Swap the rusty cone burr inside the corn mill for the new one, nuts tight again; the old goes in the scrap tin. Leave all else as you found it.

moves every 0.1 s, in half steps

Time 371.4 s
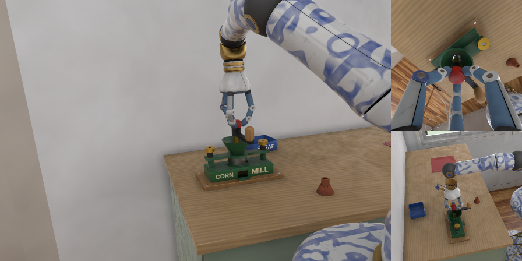C513 R526545466500600501558501419025t500480646i518510646m483511646e534478384

Rt500503499i496497499m503497499
R500500500500496500500t500499500i501500500m499500500
Rt500499500i501501500m499501500
R500502500500488500500t500498500i501501500m498501500
R500502500500450500500t500498500i502501500
R500500500500410500500t500497500i503501500m497501500
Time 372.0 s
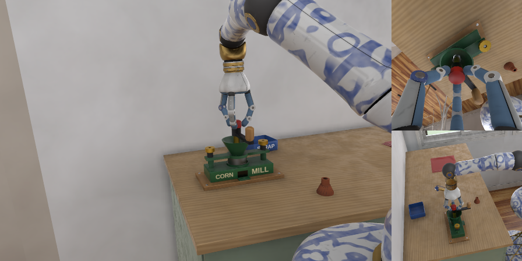C513 R526545466500600501571500429031t500477647i520512647m481512646e534477384

R500498500500390500500i503500499m498501499
R500498500500386500500i502501500m498501500
R500498500500386500500t500499500i501501500
R502500501500386500500m499500501
R500500500500384500500m499500501
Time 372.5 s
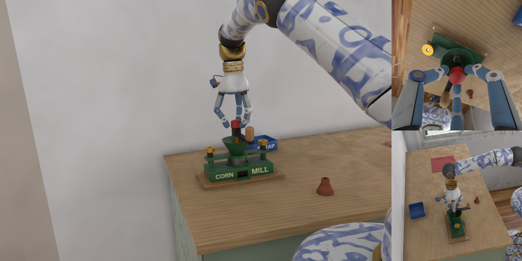C513 R526545466501600501597499524036t500474647i523513647m478513646e540475386

R501500498500384500500
R500498500500386500500
R500498500500386500500
R502498501500386500500e514496504
R501500498499386502500
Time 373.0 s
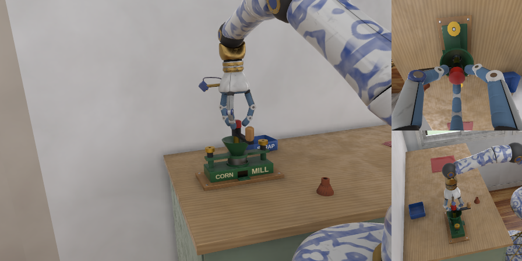C513 R526545466501600501528499596036t500474647i523513647m477513647e545473387

R498500499499386502500
R500500500500384500500
R500498500500386500500
R500498500500386500500
R502498501500386500500
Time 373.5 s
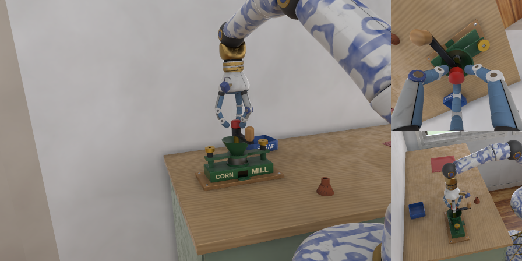C513 R526545466500600501431500572036t500474647i523513647m477513647e550472388

R502500501500386500500
R500500500500386500500
R498500499500384500500
R500500500500384500500
R501500498500386500500
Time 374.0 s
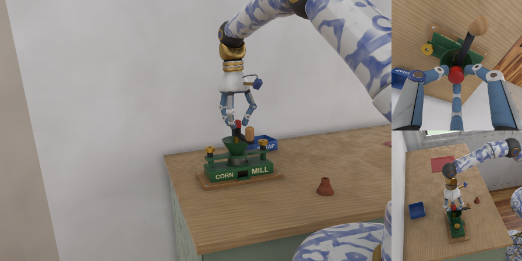C513 R526545466501600501403501476036t500474647i523513647m477513647e555472390

R501500498500386500500
R500498500500386500500e511500505
R502498501500386500500
R500500500500392500500
R500500500500432500500
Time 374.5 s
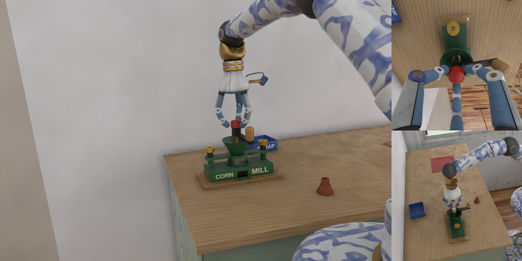C513 R526545466501600501470501405036t500474647i523513647m477513647e559472392

R500500500500474500500
hold
hold
Rt500503500i497498500m503498500
R500498500500504500500t500506500i495497500m505497500
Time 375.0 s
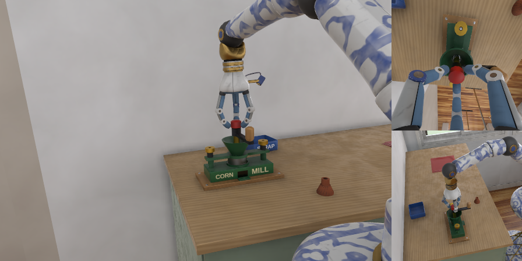C513 R526545466501600501481501402033t500475647i522512647m479512647e559472392

hold
R500498500500504500500t500506500i495497500m505497500
R501500498500504500500t500502499i498499499m502499499
R501500498500510500500t500507497i492495496m508495496
R500500500500548500500t500512494i486492492m514491492
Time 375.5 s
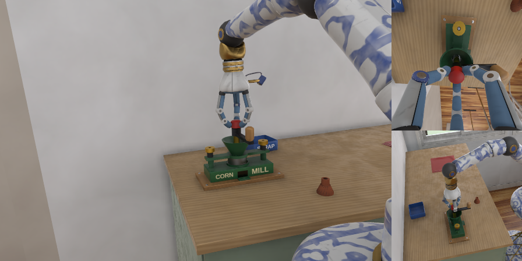C513 R526545466501600501473501404026t500479647i518510647m482511647e559472392

R500500500500590500500t500515493i483491491m517490490
R500500500500610500500m516490491
R501498498500614500500
R501498498500616500500t500513494
R501498498500616500500m515489492
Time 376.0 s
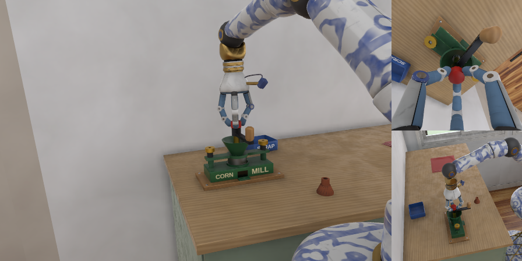C513 R526545466501600501404501471025t500479646i517510646m483511646e555471390

R501498498500614500500
R501500498500614500500
R501500498500614500500
R501500498498614499500
R501500498498614499500
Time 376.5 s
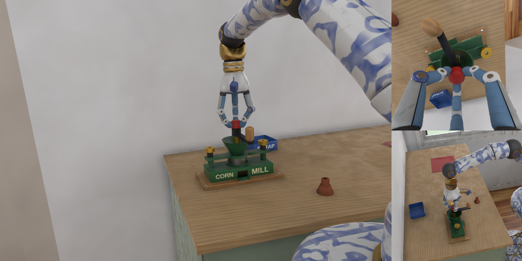C513 R526545466500600501427500568025t500480646i517511646m482511646e551472389

R501500498500614500500i486490492e475504493
R499500497500616500500
R499500497500616500500
R501500498500614500500
R499500497500614500500
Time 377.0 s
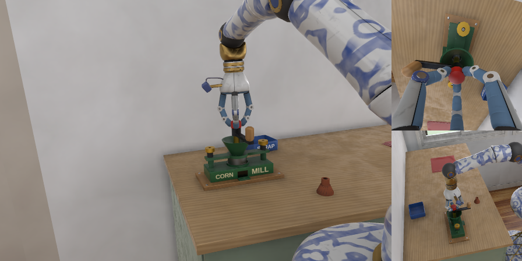C513 R526545466500600501523499597025t500480646i517511646m483511646e545473387

R498500499498614499500
R498500499498614499500
R499500497500616500500
R499500497500616500500
R498500499500614500500
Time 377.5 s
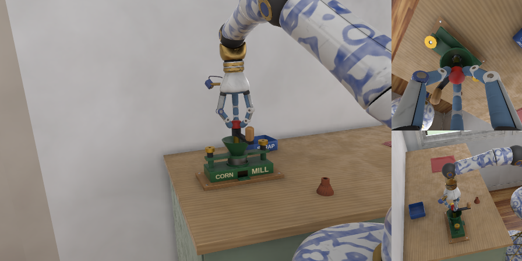C513 R526545466501600501596499529025t500480646i518510646m483511646e541474386

R498500499500614500500
R498500499500614500500e474510494
R500500500500614500500i485490492m514488491
R500500500500614500500
R500500500500608500500
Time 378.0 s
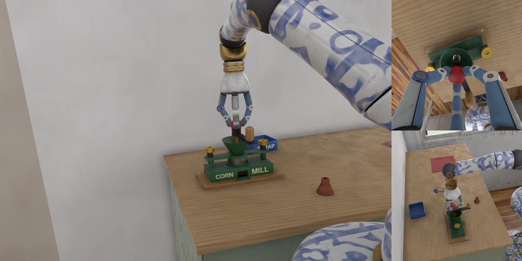C513 R526545466500600501574500432025t500480646i518510646m483511646e535477385

R500500500500568500500
R500500500500526500500
hold
hold
R500500500500498500500t500510496i489492494m511491494
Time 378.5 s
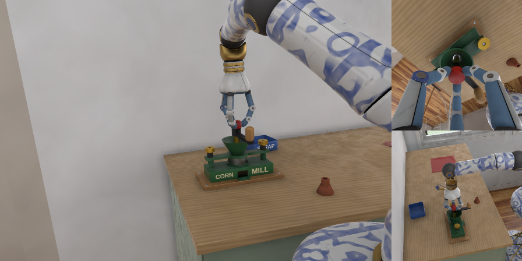C513 R526545466500600501558500419025t500479646i518510646m483511646e534478385

Rt500503499i496497499m504497499
R500500500500496500500t500499500i501500500m499500500
R499500502500488500500t500499500i501501500m499501500
R499500502500452500500t500499500i502501500m499501500
R500500500500410500500t500498500m498501500
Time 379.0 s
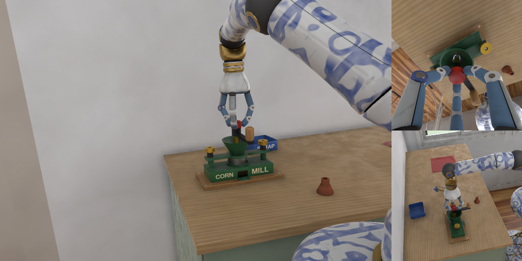C513 R526545466501600501576500435030t500477647i520512647m481512647e535477385

R501500498500390500500t500497499i503500499m497502499
R501500498500386500500
R500498500500386500500t500498500i502501500m498501500
R500498500500386500500
R500500500500384500500
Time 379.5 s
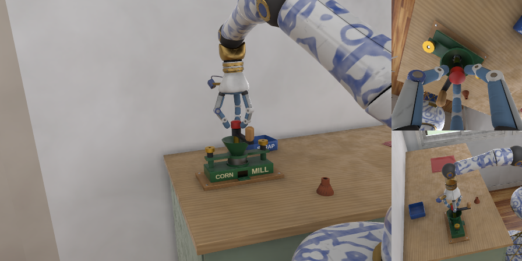C513 R526545466501600501594499533036t500474646i522513646m478513646e540474386

R500500500500384500500e514496502
R500500500499386502500
R500498500499386502500
R502498501500386500500
R500500500500386500500
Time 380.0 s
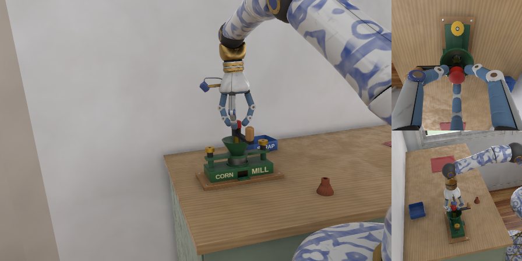C513 R526545466501600501518499598036t500474646i523513646m478513646e545473387

R500500500500386500500
R501498498500384500500
R501498498500384500500
R500500500499386502500
R500500500499386502500
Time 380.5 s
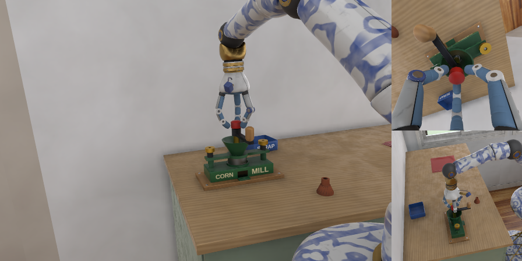C513 R526545466500600501424500565036t500474646i523513646m478513646e550472388

R500500500500386500500
R500498500500386500500e511500505
R500498500500386500500
R500500500500386500500
R500500500500386500500
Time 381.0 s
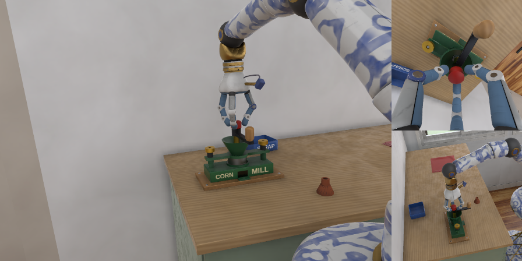C513 R526545466501600501406501467036t500474646i523513646m478513646e554471390

R500500500500386500500
R500500500500384500500
R501500498500384500500
R500498500500394500500
R500498500500434500500
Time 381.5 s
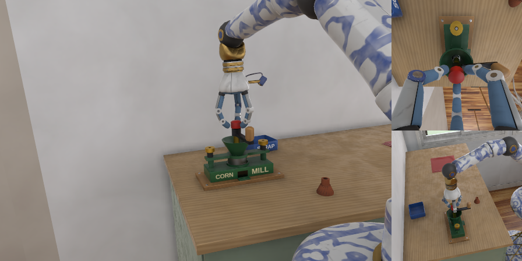C513 R526545466501600501476501403036t500474646i523513646m478513646e559472392

R500500500500474500500
hold
hold
Rt500503500i498499500m502498500
R500498500500504500500t500505500i496498500m504497500
Rt500505500
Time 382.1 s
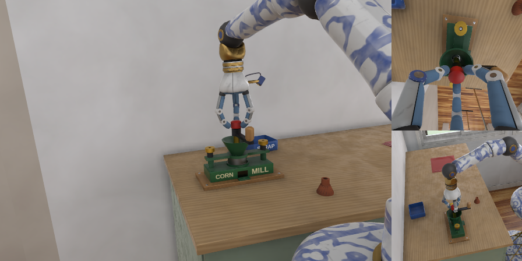C513 R526545466501600501480501402032t500476647i521512646m479512646e559472392

R500500500500504500500t500505500i496498500m504498500
R501500498500504500500t500499500i496498500m504498500
R501500498500512500500t500503498i496498498m504498498
R500500500500548500500t500509496i491495495m510494495
R500500500500588500500t500514494i486492492m515491492
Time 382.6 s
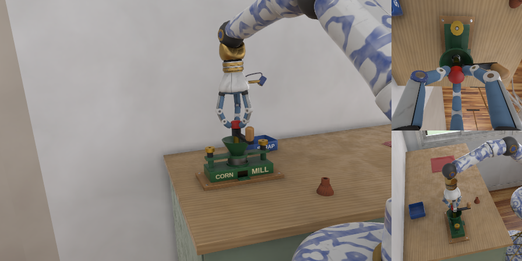C513 R526545466501600501465501406027t500478646i518510646m482511646e559472392

R500500500500610500500t500514494i485492492m515490492
R501498498500614500500
R501498498500616500500
R501498498500616500500
R501498498500614500500
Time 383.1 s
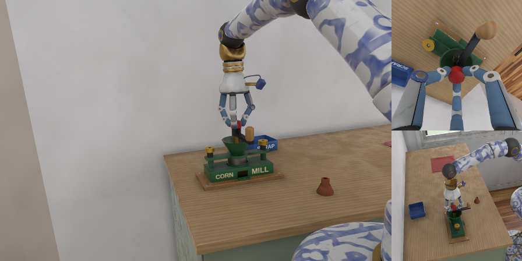C513 R526545466500600501402501482025t500479646i517510646m482511646e555472390

R501498498500614500500e476500491
R501498498500614500500
R499500497498614499500
R499500497498616499500
R499500497500616500500
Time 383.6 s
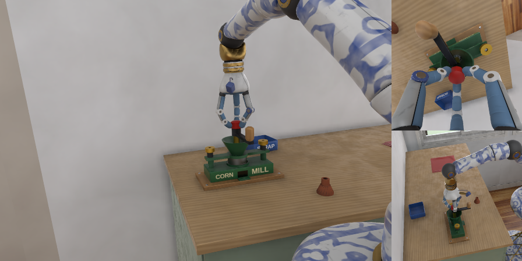C513 R526545466501600501435500576025t500479646i517511646m482511646e549472389

R499500497500614500500
R499500497500614500500
R498500499500614500500t500512495i486490493m514489492
R499500497500614500500
R498500499500614500500
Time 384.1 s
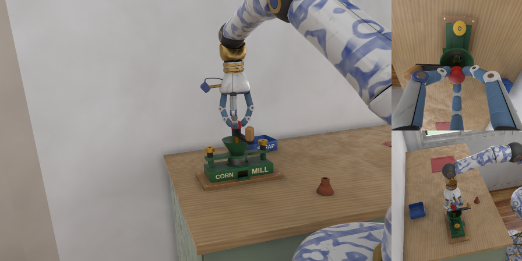C513 R526545466501600501533499594025t500480646i518510646m482511646e545473387

R498500499500614500500
R498500499500614500500
R498500499500616500500e475510493
R498500499500616500500
R498500499500614500500
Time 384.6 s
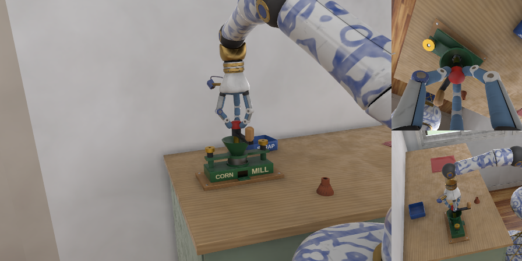C513 R526545466501600501598499518025t500480646i518510646m482511646e539475386

R498500499500614500500
R500500500500614500500
R500500500500614500500
R500500500500608500500
R500500500500570500500i485491492m513488492
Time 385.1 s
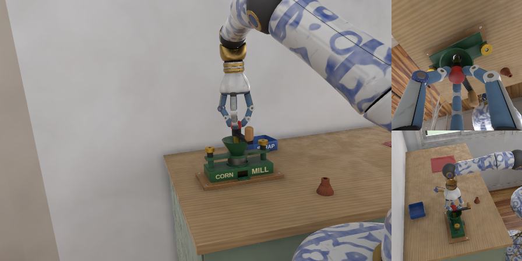C513 R526545466500600501567500426025t500479646i518510646m483511646e535477385

hold
hold
hold
Rt500506498i493495497m507494497
R499500502500498500500t500501500i500499500m501500500
R499500502500496500500t500499500i501500500m499500500
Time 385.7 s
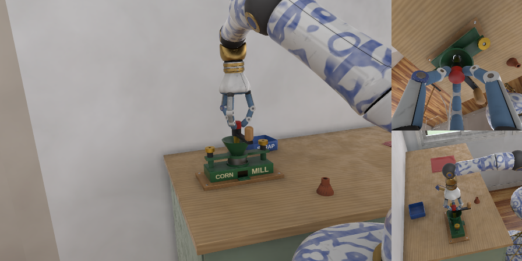C513 R526545466500600501558501419026t500479647i518511646m482511646e534478385

R500502500500488500500t500498500i501501500m499500500
R500502500500452500500t500498499i502501499m498500499
R500500500500412500500t500497500m498501500
R500498500500390500500t500498500i502501500e513492501
R500498500500386500500i502500500
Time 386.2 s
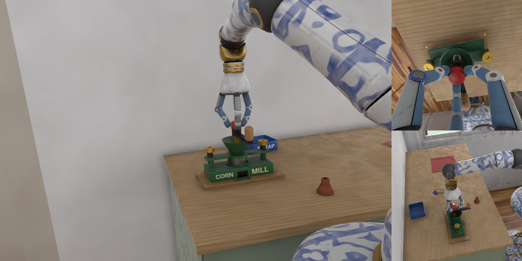C513 R526545466500600501592500461032t500475646i521512646m479512646e536476385

R500498500500384500500t500499500m499501500
R500500500500384500500t500499500m498501500
R500500500500384500500t500499500
R500498500500386500500
R500498500499386502500t500499500i500501500
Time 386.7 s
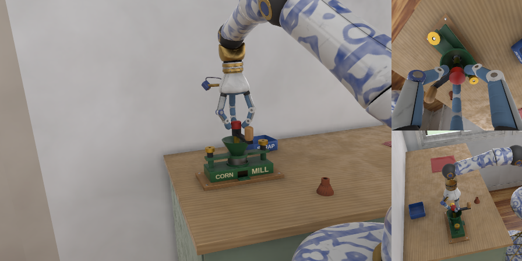C513 R526545466501600501579499561036t500474646i523512646m477513646e541474386

R503500499499386502500
R503500499500386500500
R500498500500386500500
R498498499500386500500
R500500500500386500500
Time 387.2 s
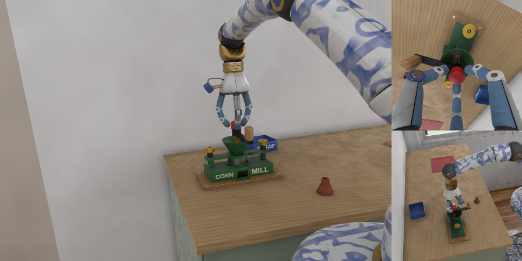C513 R526545466501600501487499599037t500473646i522513646m477513646e547472388

R500500500500384500500e514498504
R500498500499384502500
R500498500499386502500
R502498501500386500500
R500500500500384500500
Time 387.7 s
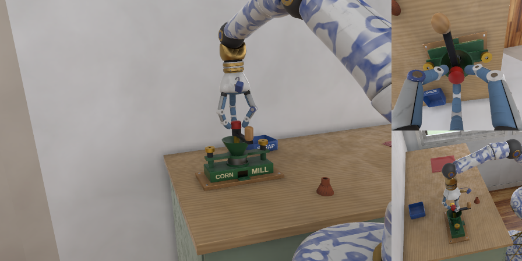C513 R526545466500600501408500538037t500473646i522513646m477513646e552472389

R500500500500384500500
R503500499500386500500
R501500498500386500500
R500500500500386500500
R500500500500386500500
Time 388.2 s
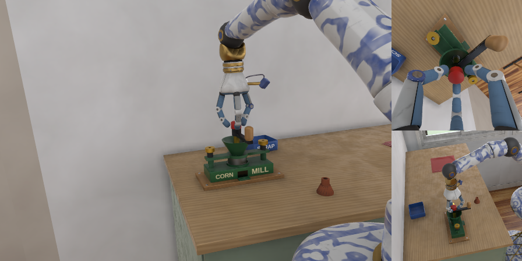C513 R526545466501600500421501439037t500473646i522513646m477513646e557472391

R500498500500386500500
R500498500500392500500
R500500500502432501500
R500500500500474500500e499498497
hold
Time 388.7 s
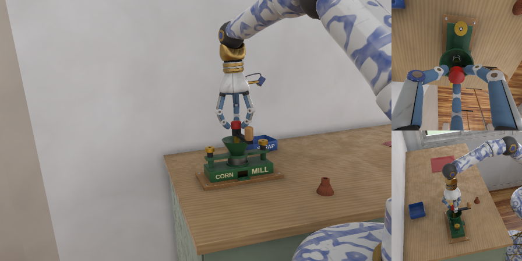C513 R526545466501600501482501402037t500473646i522513646m477513646e560472392

hold
R503500499500502500500t500502500i499499500m502499500
R503500499500504500500t500504500i497498500m504498500
Rt500504500
R500500500500504500500t500504500i497498500m504498500
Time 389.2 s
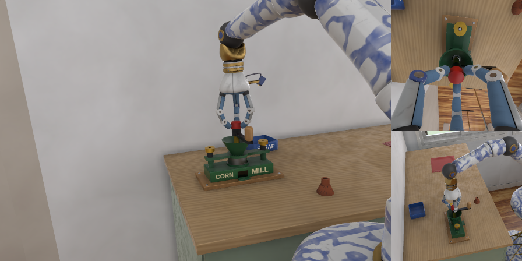C513 R526545466501600501480501402031t500477646i520512646m480512647e559472392

Rt500499500i497498500m504498500
R500498500500510500500t500499500i497498501m499500500
R500500500500548500500i497498501m499500500
R500500500500590500500t500504499i497498499m505497498
R500500500500610500500t500510496i490495494m513493494
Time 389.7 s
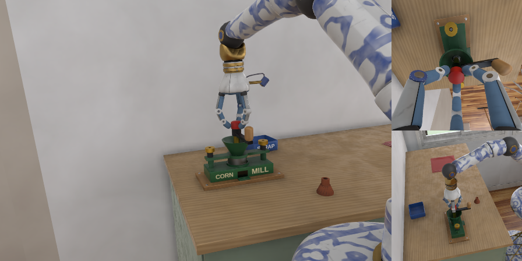C513 R526545466501600500448501415029t500477646i519510647m480511647e558472392

R498500499500614500500t500515494i483491490m519489490
R500500500500614500500t500515493i480491488m520487488
R500498500500616500500
R500498500500616500500i480492489
R500498500500614500500
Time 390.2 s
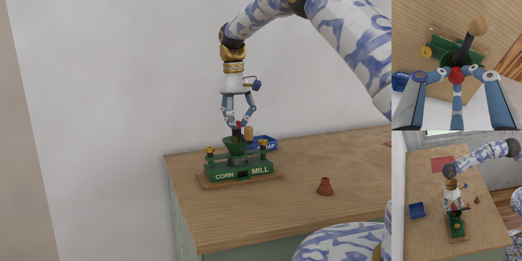C513 R526546466500600501400500503024t500479645i518508646m483511646e553471390

R500498500500614500500i480493490
R500498500500614500500
R500498500500614500500e475504493
R500498500498616499500
R501498498498616499500
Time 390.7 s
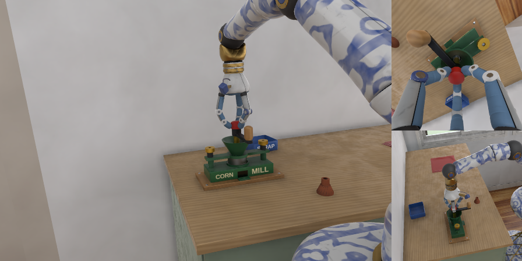C513 R526546466500600501452500588024t500480645i518508646m483511646e548472388

R501498498500614500500
R501498498501614498500
R501500498500614500500
R501500498500616500500
R501498498500616500500
